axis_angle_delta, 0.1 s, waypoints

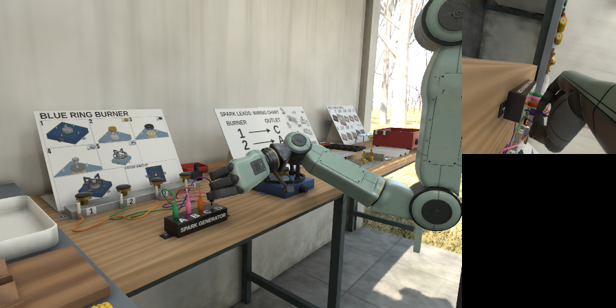R 597 70 925, 91 -2 -42, 5 100 8, 0, tips 23 41 129, 25 67 131, 8 54 75, -13 52 67. Camera 381 761 1152, 22 -96 -17, -97 -22 0

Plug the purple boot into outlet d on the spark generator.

position: 0.1 0.0 0.0; gripper: 0.0; thumb: 0.0 0.7 -0.4; index: 0.1 -0.6 -0.4; middle: 0.0 -0.1 0.1; ring: 0.0 0.0 0.1
